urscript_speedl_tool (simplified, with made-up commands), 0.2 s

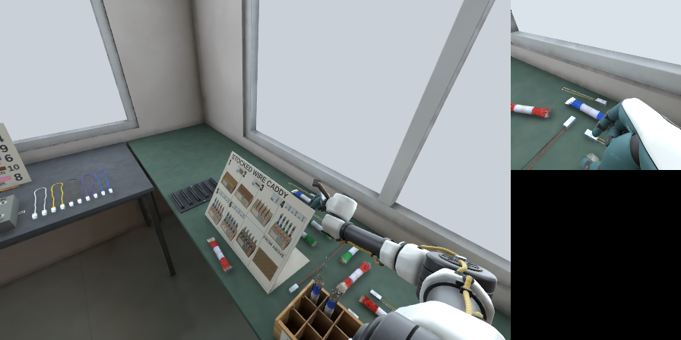R 230 610 664, -50 80 34, 56 -1 83, 19, tips 15 23 124, 15 71 126, 6 43 74, -10 40 66, -21 39 60. Base. Head -40 32. Camera 1466, 1 55 83, 100 -2 0

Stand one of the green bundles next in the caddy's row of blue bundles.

speedl(in_tool([-0.016, 0.002, 0.020, -0.02, -0.02, 0.01]), a=5)
rq_move(206)
set_thumb([0.000, 0.000, 0.000])
set_index([0.000, 0.000, 0.000])
set_middle([0.000, 0.000, 0.000])
set_ring([0.000, 0.000, 0.000])
set_little([0.000, 0.000, 0.000])
set_base([0.000, 0.000, 0.00])
set_head([0.00, 0.00])
